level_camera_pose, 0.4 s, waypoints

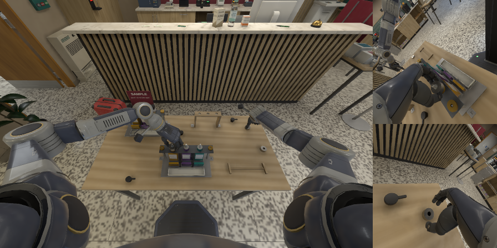R 434 676 522, -1 100 0, 71 0 71, 54, tips 15 12 124, 24 81 125, 6 81 125, -10 40 66, -21 39 59. L -71 563 297, -1 100 0, -96 -1 30, 27, tips 16 -26 124, 23 -70 125, 5 -67 125, -11 -43 56, -22 -42 51. Base. Head 0 52. Camera 721, 0 79 61, 100 0 0
R608669380499600500571500571054t500500500i500500500m500500500r500500500l500500500 L482641324499600500404499530027t500500500i500500500m500500500r500500500l500500500 B500500500 E500500

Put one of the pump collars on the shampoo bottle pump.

Rr500500499l499500499 L483641324500600500466500594012t501475492i498515496m500510496l501500500
